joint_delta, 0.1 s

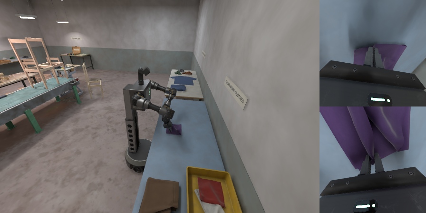R joints 80 14 -125 112 -61 -46 96, 456 -138 30, 40 0 -92, 92 -1 40, 12. L joints 81 -7 -127 104 -66 -39 112, 438 28 29, 41 0 -91, 91 0 41, 4. Torso joints 815. Base. Camera 506 -1493 1180, -13 85 -50, 99 16 2

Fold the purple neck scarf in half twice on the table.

R503505508495503533486515 L500500500500500500501497 B500500500
